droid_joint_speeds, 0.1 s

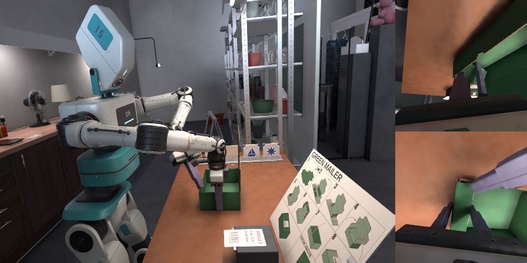R joints 89 22 -109 82 97 -63 60, 506 -68 26, 1 15 -99, 4 99 15, 53. L joints 99 21 -119 121 41 -46 78, 429 -52 94, 43 -46 -78, 73 68 0, 0. Torso joints 366. Base. Camera 551 -1011 552, -11 97 -23, 99 10 -8

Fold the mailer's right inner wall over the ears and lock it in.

[0.08, 0.25, 0.15, 0.23, 0.08, 0.03, -0.04, 0.63, 0.00, -0.03, 0.01, -0.02, 0.01, -0.01, 0.00, 1.00, -0.001, 0.000, 0.000, 0.00]
